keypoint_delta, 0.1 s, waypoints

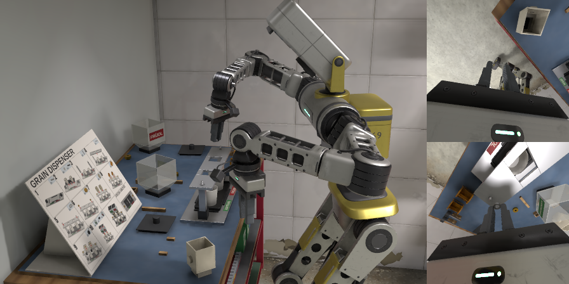R -9 662 1827, -14 98 12, -67 -1 -74, 14. L 64 652 1220, 0 100 0, -34 0 94, 24. Base. Camera 1628, -1 35 94, 100 3 0

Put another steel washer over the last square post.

R510516509498500497505500504 L500500500 B500500500
